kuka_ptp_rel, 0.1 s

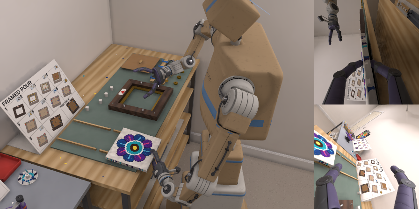R joints 29 68 -88 113 39 14 84, 399 -222 1033, 72 69 0, 38 -39 84, 121, tips 0 -69 146, 0 68 147. L joints 22 24 -100 54 42 40 52, 322 54 820, 41 -91 -5, 0 6 -100, 14, tips 0 15 146, 0 -16 147. Torso joints 589. Base. Camera 232 1118 1937, 5 -79 -61, -100 -7 1

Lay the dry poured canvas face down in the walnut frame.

R: GRIP(121.7)
L: GRIP(0.0)
L: SET_thumb({thumb_x 0.0, thumb_y -16.9, thumb_z -10.1})
L: SET_index({index_x 0.0, index_y 24.5, index_z -15.6})
